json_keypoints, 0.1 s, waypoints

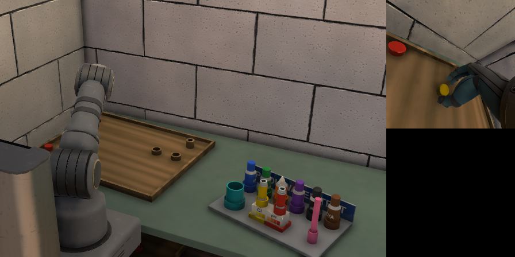R 567 333 894, 0 0 -100, 60 80 0, 40, tips 13 13 104, 20 65 105, 5 66 106. Base. Camera -744 -634 1692, 82 36 -44, 41 -91 2
{"arm": {"points": [567.4, 332.9, 1014.1, 549.3, 308.8, 894.1, 585.5, 357.0, 894.1], "thumb": [12.8, 12.6, 104.3], "index": [19.8, 65.4, 105.4], "middle": [5.4, 65.5, 105.6]}, "base": [0.0, 0.0, 0.000]}

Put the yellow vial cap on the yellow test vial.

{"arm": {"points": [567.1, 332.8, 1002.6, 549.0, 308.9, 882.6, 585.2, 356.9, 882.6], "thumb": [13.0, 13.3, 104.5], "index": [20.1, 64.8, 105.4], "middle": [5.4, 65.6, 105.5]}, "base": [-0.1, 0.1, 0.000]}
